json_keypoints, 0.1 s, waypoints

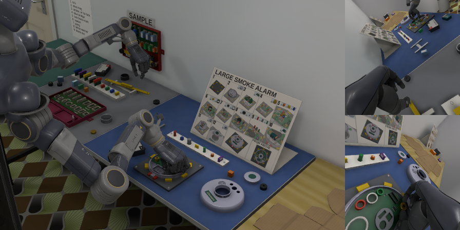R 540 -153 18, 4 -3 -100, 80 -60 5, 10, tips 12 29 107, 19 63 107, 7 45 62, -10 43 56, -22 42 51. L 527 457 115, 0 0 -100, -49 87 0, 12, tips 15 -28 124, 15 -65 125, 7 -44 74, -10 -40 66, -21 -39 59. Base. Camera 208 -1402 1070, 21 82 -53, 97 -25 -1
{"right": {"points": [535.0, -149.7, 137.6, 527.3, -144.0, 17.0, 551.7, -162.1, 18.4], "thumb": [11.6, 28.8, 106.6], "index": [18.6, 63.4, 107.0], "middle": [6.7, 45.0, 62.4], "ring": [-9.8, 43.2, 55.7], "little": [-22.0, 41.5, 51.2]}, "left": {"points": [527.1, 456.9, 234.5, 519.6, 471.0, 114.5, 535.3, 443.4, 114.5], "thumb": [14.7, -27.9, 124.0], "index": [15.1, -65.5, 125.2], "middle": [6.6, -43.9, 73.9], "ring": [-9.7, -40.1, 65.7], "little": [-21.4, -39.2, 59.4]}, "base": [0.0, 0.0, 0.000]}

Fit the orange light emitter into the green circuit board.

{"right": {"points": [535.1, -149.9, 147.6, 527.0, -143.9, 27.0, 552.0, -162.2, 28.4], "thumb": [11.7, 29.2, 106.7], "index": [18.6, 63.7, 107.3], "middle": [6.7, 45.0, 62.3], "ring": [-9.9, 42.6, 55.7], "little": [-21.4, 40.7, 51.8]}, "left": {"points": [526.8, 456.0, 234.9, 519.0, 469.8, 115.0, 534.9, 442.5, 114.9], "thumb": [14.7, -28.0, 124.0], "index": [14.6, -65.4, 125.2], "middle": [6.4, -44.0, 73.0], "ring": [-9.7, -40.0, 65.3], "little": [-21.2, -39.3, 58.5]}, "base": [-0.2, -0.2, -0.001]}
